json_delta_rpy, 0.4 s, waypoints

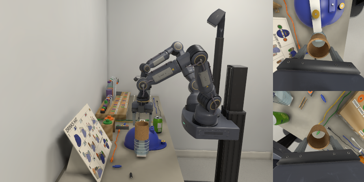R 457 -191 213, 0 -1 -100, 71 -70 0, 77. L 460 363 192, 0 0 -100, -99 17 0, 77. Base. Camera 439 1584 648, 4 -98 -22, -100 -5 2

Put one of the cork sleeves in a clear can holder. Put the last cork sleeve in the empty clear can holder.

{"right": {"position": {"x": 6.0, "y": 169.8, "z": -9.5}, "rotation": {"roll": 0.3, "pitch": 0.2, "yaw": 9.6}, "grip": 0.63}, "left": {"position": {"x": 0.1, "y": 0.4, "z": 0.0}, "rotation": {"roll": -0.1, "pitch": 0.0, "yaw": 0.1}, "grip": 0.63}, "base": {"forward": 0.0, "left": 0.1, "turn_left": 0.0}}
